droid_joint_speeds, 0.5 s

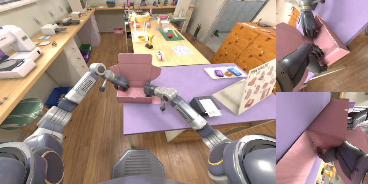R joints 53 38 -83 97 36 -40 -67, 575 -103 823, 79 -14 -60, 13 99 -6, 0, tips 15 37 124, 21 52 125, 4 50 125, -12 49 121, -27 49 109. L joints 33 58 -63 76 74 -77 -67, 559 108 849, 26 7 -96, 2 100 8, 40, tips 15 -21 124, 21 -76 125, 4 -76 125, -13 -72 122, -28 -74 109. Torso joints 520. Base. Head -2 51. Camera 107 -1 1375, 62 -2 -78, -3 -100 0

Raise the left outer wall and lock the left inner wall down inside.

[0.00, 0.00, 0.00, 0.00, 0.00, 0.00, 0.00, 1.00, 0.000, 0.000, 0.000, 0.000, 0.000, 0.000, 0.000, 0.000, 0.000, 0.000, 0.000, 0.000, 0.000, 0.000, 0.000, 0.13, -0.09, -0.03, 0.11, 0.00, 0.14, -0.15, 0.82, 0.001, -0.010, -0.001, -0.002, 0.008, -0.001, 0.000, 0.004, 0.001, 0.000, 0.003, 0.000, 0.000, 0.003, 0.000, -0.002, 0.000, 0.000, 0.000, 0.00, 0.00]
